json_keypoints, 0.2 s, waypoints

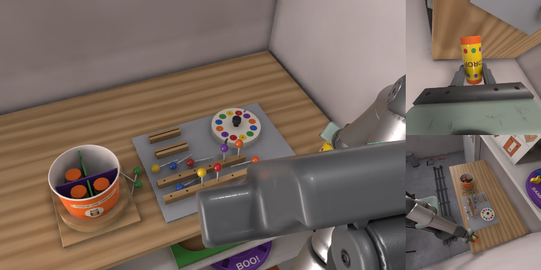R 425 -385 101, 56 -44 -71, 79 55 28, 38. Camera -119 286 944, 61 -28 -74, -39 -92 3
{"arm": {"points": [358.1, -332.7, 186.2, 402.2, -400.9, 93.2, 447.5, -369.3, 109.4]}}

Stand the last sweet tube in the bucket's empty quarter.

{"arm": {"points": [346.1, -319.5, 173.3, 405.2, -396.5, 98.5, 441.3, -364.7, 110.8]}}
